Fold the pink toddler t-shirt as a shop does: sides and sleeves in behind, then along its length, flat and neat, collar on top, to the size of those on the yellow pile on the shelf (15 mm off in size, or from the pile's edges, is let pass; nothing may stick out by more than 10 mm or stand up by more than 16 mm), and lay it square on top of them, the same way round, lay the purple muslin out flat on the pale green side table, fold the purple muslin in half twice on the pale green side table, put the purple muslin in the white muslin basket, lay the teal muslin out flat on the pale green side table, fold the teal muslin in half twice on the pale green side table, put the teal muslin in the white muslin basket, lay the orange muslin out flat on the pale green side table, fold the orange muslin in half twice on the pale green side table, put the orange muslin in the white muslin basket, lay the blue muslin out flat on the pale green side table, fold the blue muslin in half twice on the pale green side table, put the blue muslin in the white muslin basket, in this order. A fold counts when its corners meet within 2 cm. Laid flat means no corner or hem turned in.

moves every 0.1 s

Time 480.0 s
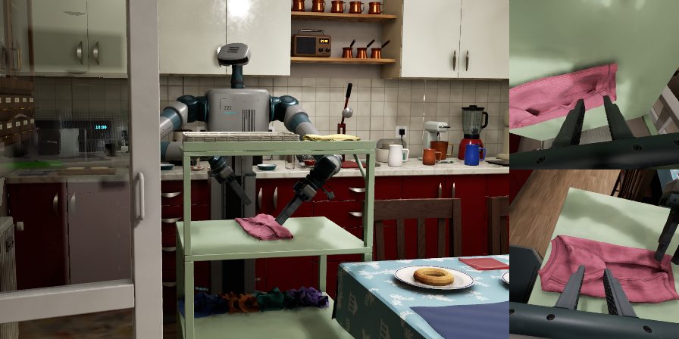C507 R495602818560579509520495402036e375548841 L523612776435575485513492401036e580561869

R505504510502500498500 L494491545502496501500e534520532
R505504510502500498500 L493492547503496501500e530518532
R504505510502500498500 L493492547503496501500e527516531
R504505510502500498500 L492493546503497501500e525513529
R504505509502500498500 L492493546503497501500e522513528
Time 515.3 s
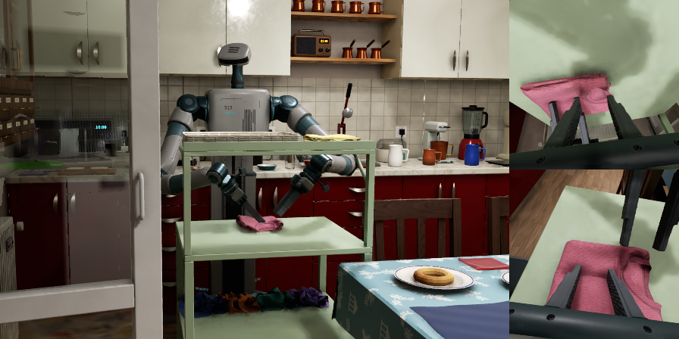C507 R508621820566574514520500402050e398589862 L523610804435574484520496402050e604567891

R495487498 L495504513502500501500
R493481497 L494507518503500501500
R492479496500500501500 L494507519503500501500
R488484491 L494507516
R483492486 L495507513e502502504
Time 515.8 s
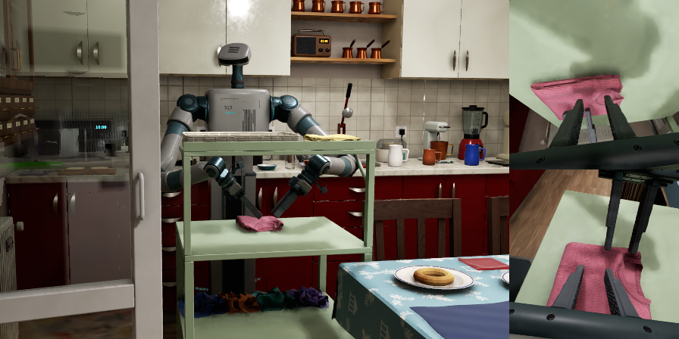C507 R505615818565575513520500402040e396586859 L520613810434574486520500402040e605569894

R478498483 L495508510
R477501481 L496507509
R476501481 L496506509
R478503482 L497507508
R483511487 L497511506
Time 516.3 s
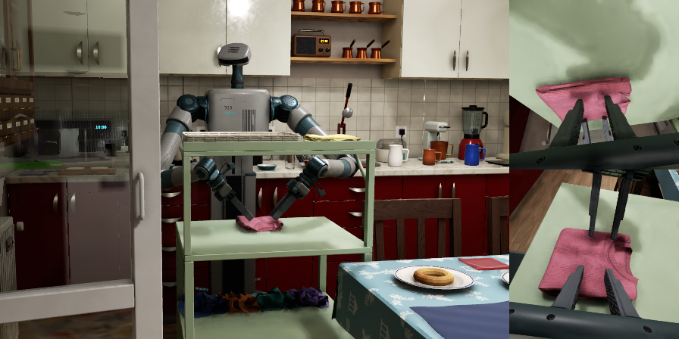C507 R496616810565575513520500402040e391583858 L519616813434574486520500402040e606571896

R491518493 L498515504
R496518498 L499513502
L500508501
hold
hold
hold
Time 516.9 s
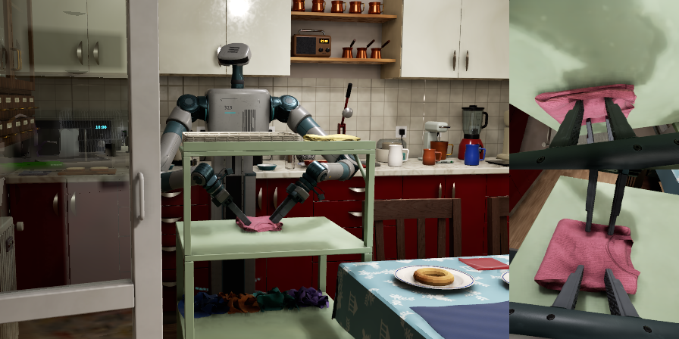C507 R495621809565574513520500402040e390584859 L519620814434574486520500402040e605572897

R500501501 L500501501
R500502500 L500502501
R500503500 L500503501
R500504500 L500503501500500499500
L500503501
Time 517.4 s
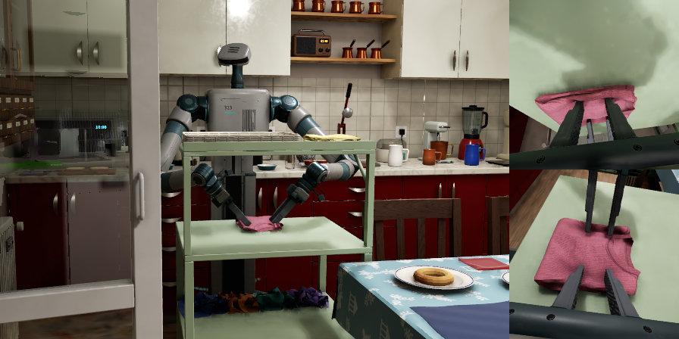C507 R495621809566574513520500402040e391584859 L519621814434574486520500402040e604573897

hold
hold
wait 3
R499503508 L498501508
R497503515 L497501515
R496503521 L495501521
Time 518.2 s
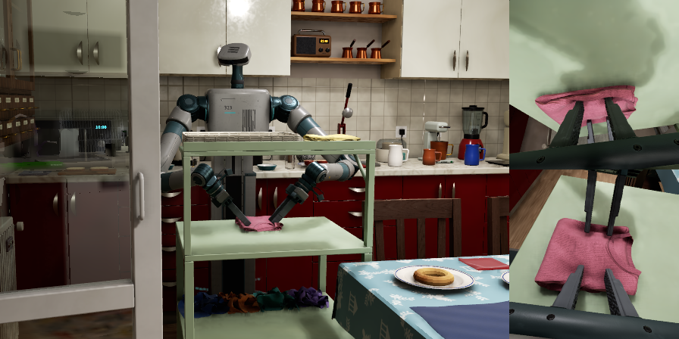C507 R494621811566574513520500402040e390584860 L518621816435574486520499402040e605573898

R495503524500499500500e491508514 L495501524501500500500
R495503525 L494501525
R495503525 L495501524
R495503525 L495501524
R495503525 L495501524
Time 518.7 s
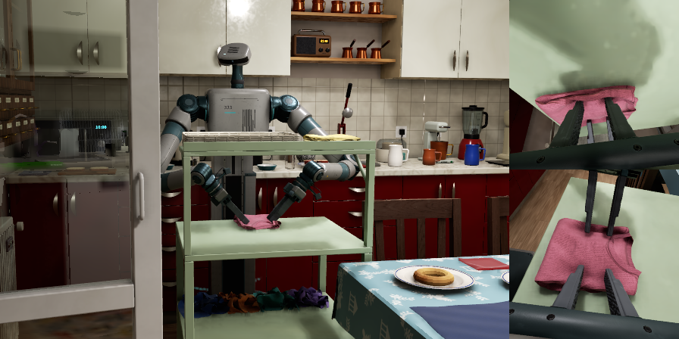C507 R493621819566574513520499402040e385587865 L516621825435574486520500402040e608574904

R495503526 L495501525
R495503526 L495501525
R495504526 L495501524
R495504525 L495501524
R495504525 L494501524
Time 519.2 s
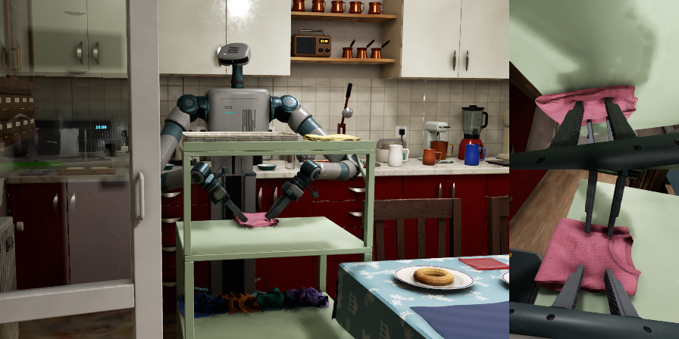C507 R491621828566574513520499402040e380588870 L515621834434574486520500402040e611575909

R494504525 L495501524
R495504525 L495501524
R495504526 L495501525
R495504526 L494501525
R495504525 L495501524
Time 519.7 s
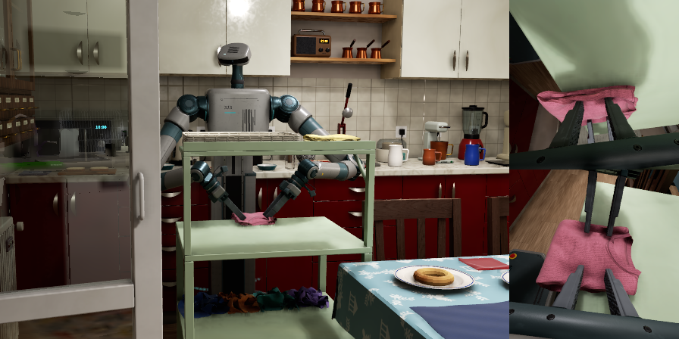C507 R489621837566574513520499402040e376589875 L513621843434574486520500402040e613576915

R496504519 L496501517
hold
hold
hold
L499501502
hold
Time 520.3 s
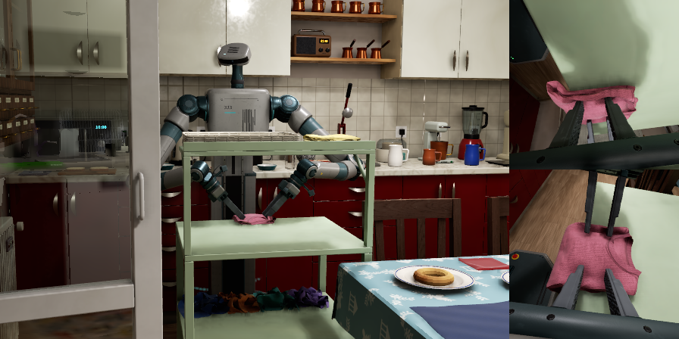C507 R488621840566574513520499402040e374590877 L512621846434574487520500402040e614577917

R499503503 L499500502
R499498503e503497502 L499495502e501492498
R499489503e503488502 L499486502e501484498
R499479503e503479501 L500476501e501475498
R500468502e502472498 L500467501e501471498
R500466501e501470497 L500466501e500470498
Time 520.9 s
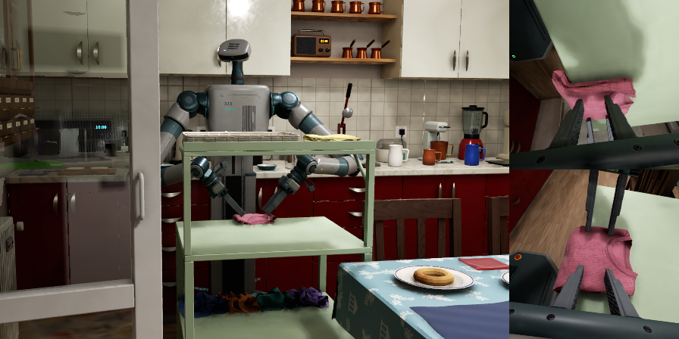C507 R488616841566574514521500402040e374585877 L512615846435574487520500402040e614570917

R500467501e501470497 L499467501e500471498
R500471501e501472499 L499471501e500472499
R500472501e501472499 L499472501e499472499
R500472501e501472500 L500473501e499472500
R500476501e501473502 L500476501e499473501
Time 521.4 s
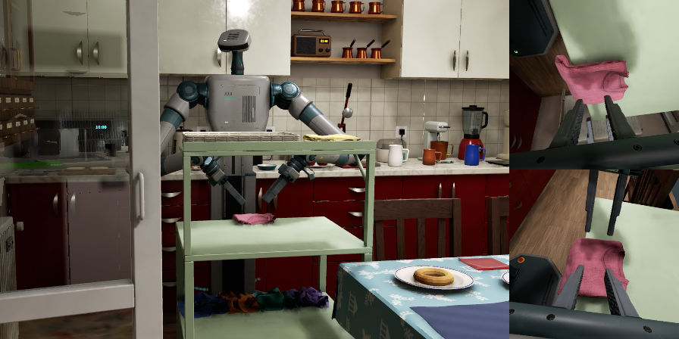C507 R488604841566574514521500402040e375573877 L512603846435574487520500402040e614558916

R499484501e501480502 L500484501e498481501
Le499490500
hold
hold
hold
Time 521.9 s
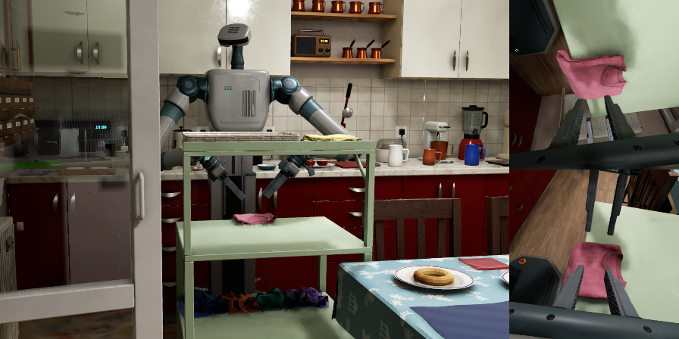C507 R488600841566574514521500402040e375568878 L512599846435574487520501402040e614554917

hold
R496499506493500499540 L502500508493499498540
R492500512486501499540 L504501514487499496540
R488501517481501498540 L505502521481499494540
R486500519479501497528 L505500523479499494524
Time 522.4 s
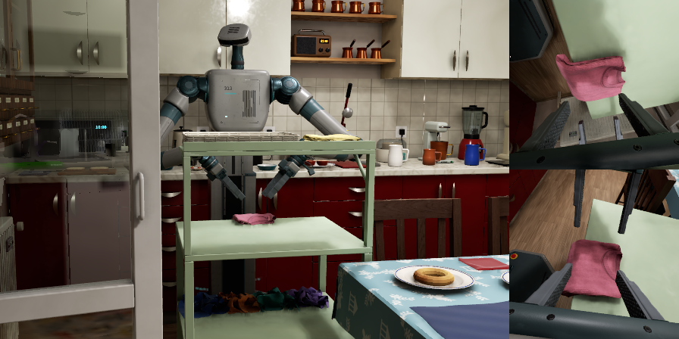C507 R486601843566575505520489403085e370569883 L513600849437575478521489403098e616554923

R486500519478501497500 L505501523479499494500
R486500518478501497500 L505501522479499494500
R487500518478501497500 L505501521479499494500
R487500518478501497500 L505501522479499494500
R487500519478500498500 L506501522479499493500
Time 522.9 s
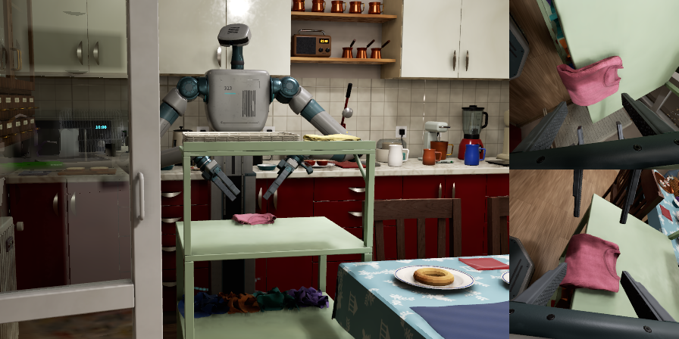C507 R481601851569570482518459410104e359569900 L515601858444570456520460411104e619557941

R487500519478501498500 L505501523479499493500
R487500518479501497500 L505501522479499494500e496505552
R487501518479501497500e488500563 L505502521479499494500
R490504516478502498500e499506574 L504505519479498493500
R493509515478503498500e517515590 L501509516479496493500
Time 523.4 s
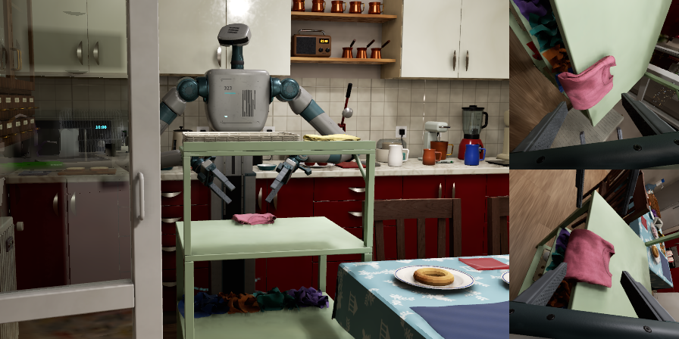C507 R476602858571559462515434426104e353569923 L517602866451559436516434426104e617560962

R495512513478505499500e534519603 L500512514479495492500
R495515512479506499500e544515607 L499514513480494492500e455523568
R494516511479507499500e547508599 L499515513480494492500e444522573
R494517511479507499500e543500585 L499515512480494492500e435519576
R494517511478507499500e536496569 L500515512480494492500e427516575
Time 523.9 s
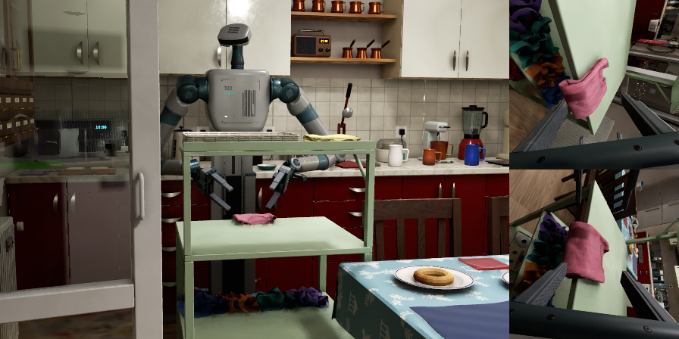C507 R474607862569543442509415448104e367574961 L517607871461543419512415449104e600568988

R494516511478507499500e529494554 L500515512480494492500e415513573
R494515510479506499500e523494540 L499515512480494492500e400510570
R495515510480506499500 L499517512481494493500
R498521507482507499500 L498523509483493493500
R501528503483508499500 L497531505485492494500e373507525
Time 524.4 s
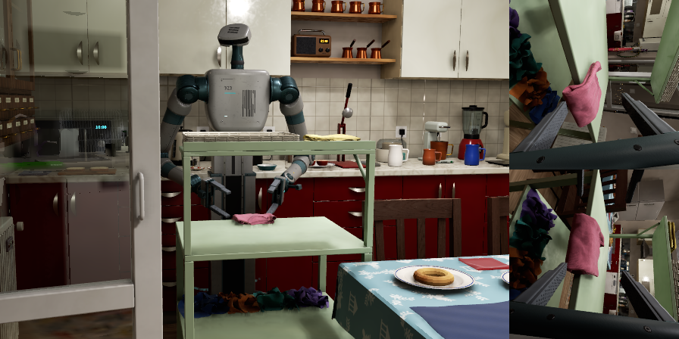C507 R472614866564523427505403475104e377572977 L517613875470522407506403475104e561572999

R505535500485509499500e527515497 L496536500486491495500
R506538498485509498500e526519487 L496538497486490496500
R506531498489507499500e519516485 L497530497489492497500
R503519498 L497518498
hold
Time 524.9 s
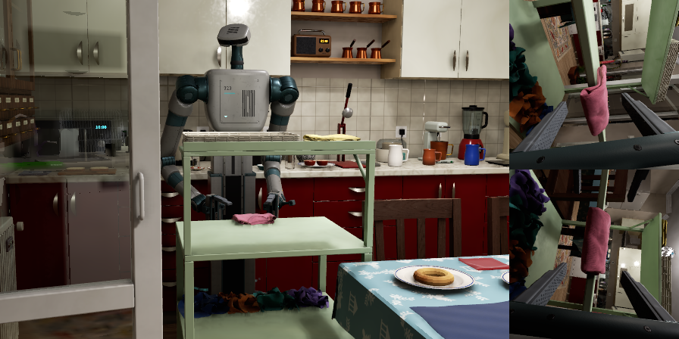C507 R474627866556507417501400493104e385578973 L515627875482507402502400493104e522575999

L500502499
hold
R500500500500500500500
R500500500
hold
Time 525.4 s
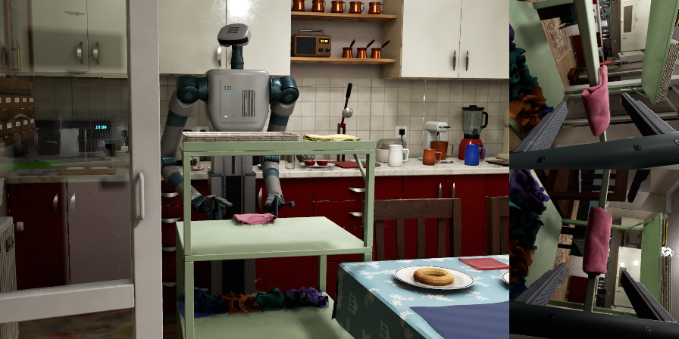C507 R474627866556506417501400493104e386578973 L515627875482507402502400493104e521576999

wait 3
R501500499
L501500499
hold
R501500499
hold
hold
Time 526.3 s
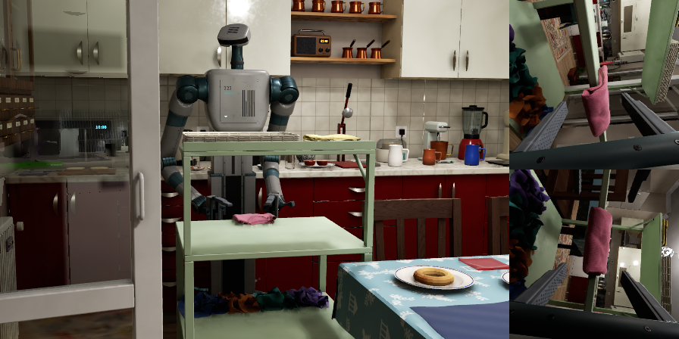C507 R474627866556506417501400493104e386578973 L515627875482507402502400493104e521576999

hold
R506499491500501500500e506505495 L498499489500499500500
R513499482500502500500e512509489 L496499478
R518499474e517513483 L494499469500498500500
R520499471500503500500e518514481 L493499466500498499500
R520499472e518513481 L493499466500498499500
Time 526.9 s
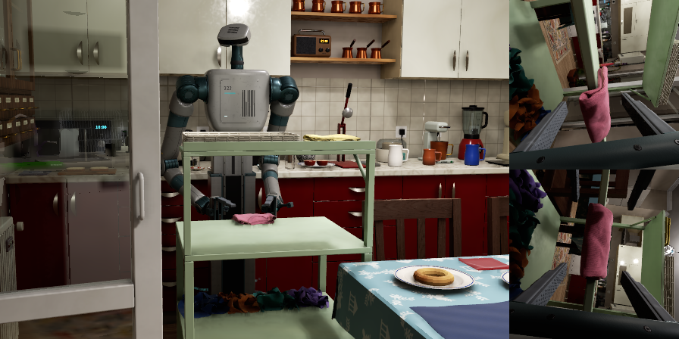C507 R479627859554506416501400493104e390582968 L514627867484506402502400493104e519579999

R519499474500502501500e518512482 L494499468500498500500
R514499481e513508487 L496499477
Re508505493 L498499487500499500500
hold
hold
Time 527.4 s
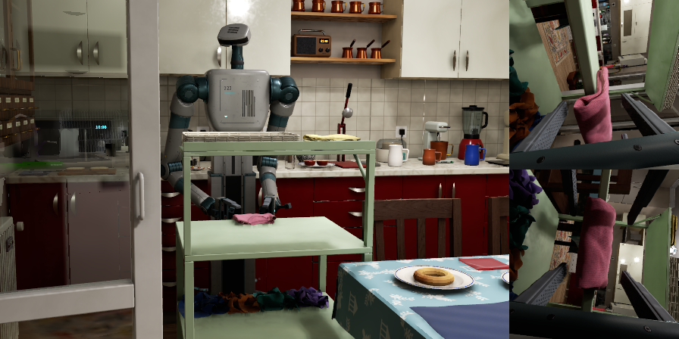C507 R484627852553507415502400493104e395585963 L512627858486506401501400493104e517582999

hold
hold
R500498500500501500460e498500499 L500499500500500500460
R500498501500501500460e497499498 L500498501500500500460
R500497501500500499460e496499498 L500497501500500500460
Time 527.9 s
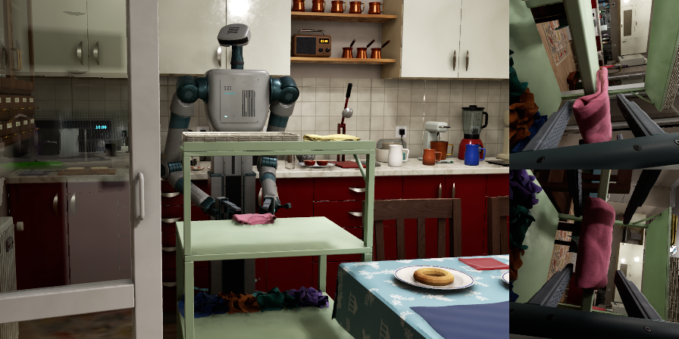C507 R484627852552507415502400493066e395585963 L512627858486506401501400493071e517582999

R500497501500500499460e496499498 L500497501500500500460
R501496501500500500460e496500499 L500497501500500500460
R501496501500500500490e497499501 L500497501500500501490
R500496501501500500490e499499502 L500497501500500501490
R500497501500500500490 L500497501500500500490
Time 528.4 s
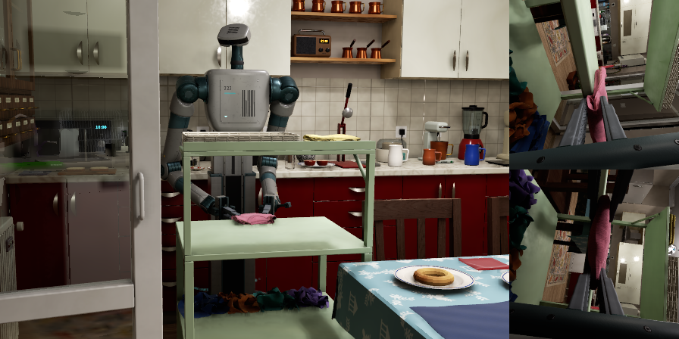C507 R484625853552506415501400493015e394585963 L512625858486506401502400493017e517581999

R500497502500500500493 L500497501500500500492
R500497501500500500493 L500497501500500500493
R500497501500500500495 L500497501500500500493
R500497501500500500495 L500497501500500500495
R500497501500500500495 L500497501500500500495
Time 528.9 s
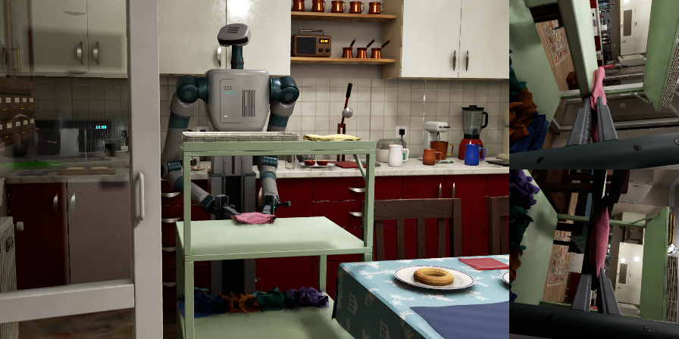C507 R484624853552506415501400493010e393584964 L512624859486506401501400493010e518581999

L500498500500500500495
hold
hold
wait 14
R499500507 L499499508
R497500515 L498499515
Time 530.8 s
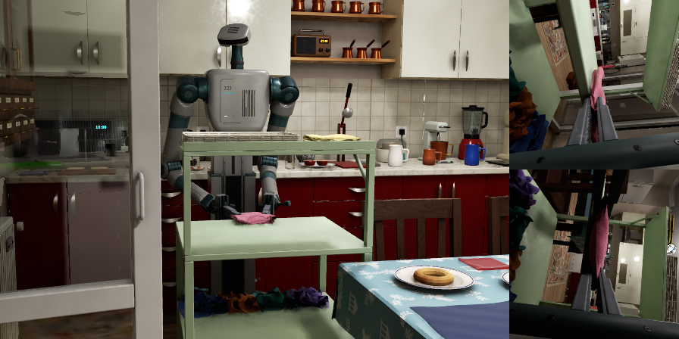C507 R484624853552506415501400493010e393584964 L511624859486506401501400493010e518581999

R496499521 L496499522
R495499524 L496499524
R495499524 L496499525
R495499523 L496499524
R496499523 L496499523
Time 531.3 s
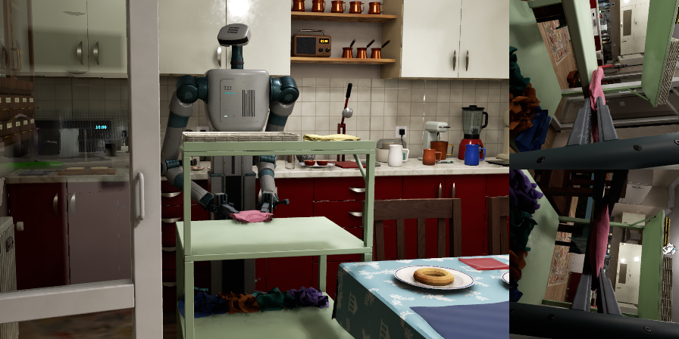C507 R482624862552507415501400493010e390581970 L510624868486507401501400493010e515576999

R496499522 L496499522
R497500516 L497499516
R498500509
hold
hold
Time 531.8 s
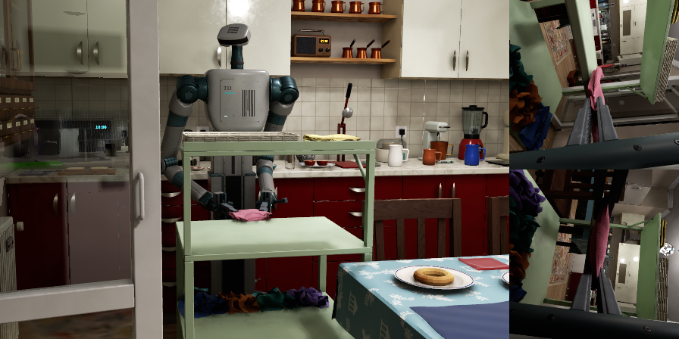C507 R481624868552506415501400493010e388579973 L509623874486506401501400493010e513573999

hold
L501501500500500500540
L501502500500500500540
L501503500500500500540
L500504499501500500531
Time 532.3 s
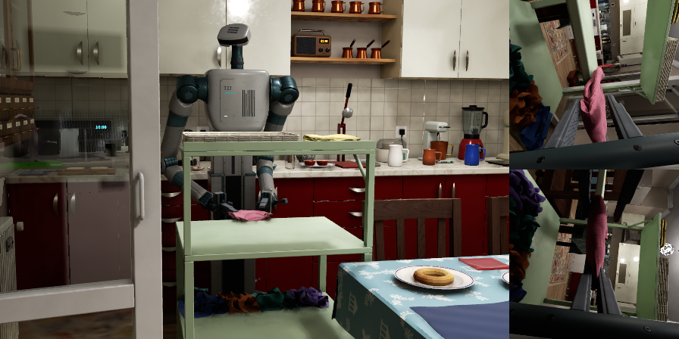C507 R481624868552506415501400493010e388579973 L509624874486506401501400493061e513573999

L500504499
L500504499
L500504500
hold
L500502500
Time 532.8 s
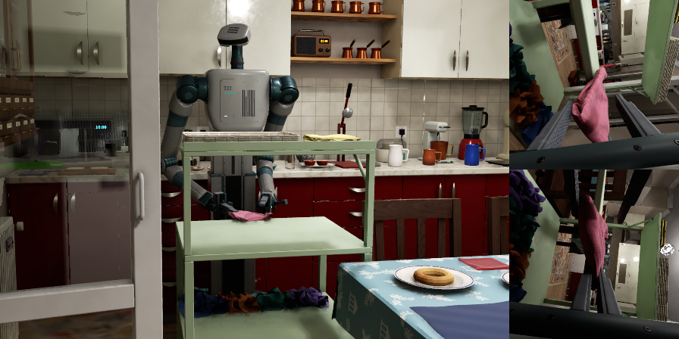C507 R481624868552506415501400493010e388579973 L509626874486507401501400493080e513574999

hold
L501501499
hold
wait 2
L500502500500500500536
L500505499
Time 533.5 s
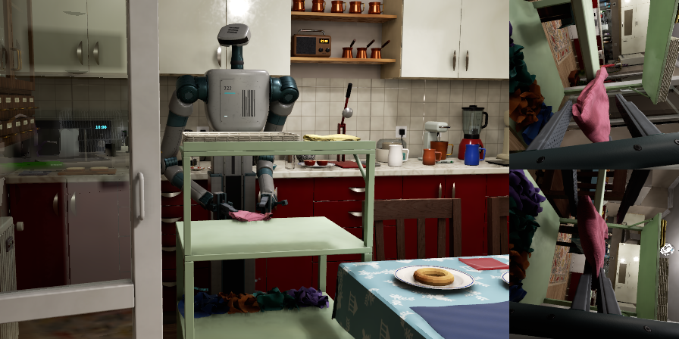C507 R481624868552506415501400493010e388579973 L509626874486507401501400492095e513574999

L500507498499500501500
L500507498
L500505498
hold
hold
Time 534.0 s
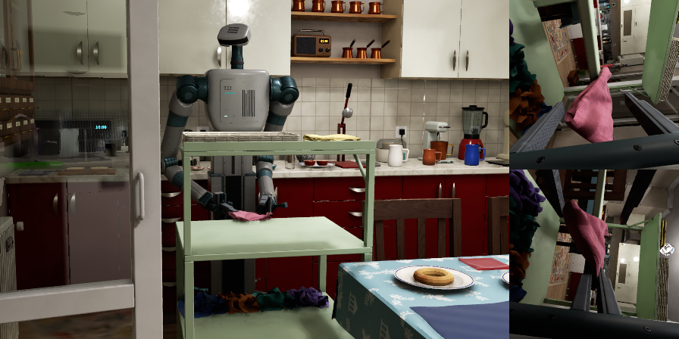C507 R481624868552506415501400493010e388579973 L508628873486506401502400493116e513575999

hold
L500500499
L500500491
L500500483
L501500475
L501500473
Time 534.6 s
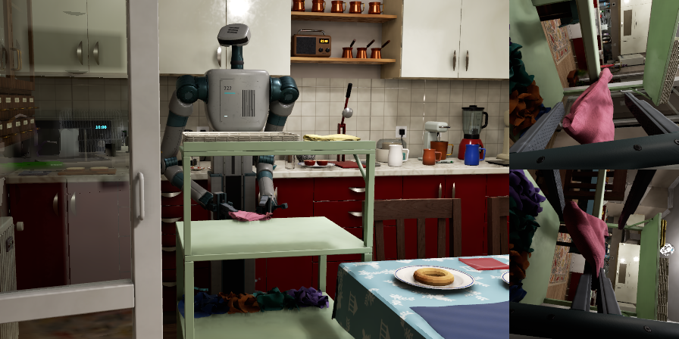C507 R481624868552506415501400493010e388579973 L508629868486506401502400494116e514577999

L501500472500500499500e512513482
L500500473e511513481
L500500472e509512480
L500500474e506511481
L500500481501501500500e504507486
